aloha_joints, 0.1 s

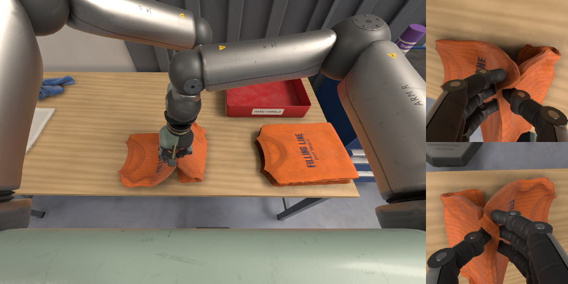R joints 95 6 -95 108 -68 1 100, 392 130 986, -2 28 -96, -4 96 28, 5, tips 0 -15 145, 23 2 146, 0 7 147, -23 3 146. L joints 113 6 -129 83 -74 23 -107, 572 135 982, -2 28 -96, 3 -96 -28, 4, tips 0 15 144, 23 1 144, 0 -7 148, -23 -1 146. Torso joints 767. Base. Head 0 57. Camera 126 1 1480, 54 0 -84, 0 -100 0
[1.973, 0.099, -2.248, 1.453, -1.283, 0.403, -1.876, 0.04, 0.000, 0.015, 0.144, 0.023, 0.001, 0.144, 0.000, -0.007, 0.148, -0.023, -0.001, 0.146, 1.667, 0.097, -1.657, 1.884, -1.188, 0.015, 1.754, 0.04, 0.000, -0.015, 0.145, 0.023, 0.002, 0.146, 0.000, 0.007, 0.147, -0.023, 0.003, 0.146, 0.767, 0.000, 0.000, 0.000, 0.000, 1.000]

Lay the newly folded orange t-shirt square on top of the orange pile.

[1.971, 0.085, -2.247, 1.443, -1.289, 0.409, -1.873, 0.00, 0.000, 0.001, 0.138, 0.023, 0.004, 0.143, 0.000, 0.005, 0.143, -0.023, 0.006, 0.142, 1.665, 0.113, -1.655, 1.900, -1.185, 0.013, 1.753, 0.00, 0.000, 0.002, 0.137, 0.023, -0.005, 0.142, 0.000, -0.004, 0.142, -0.023, -0.004, 0.142, 0.767, 0.000, -0.018, 0.000, 0.000, 1.000]
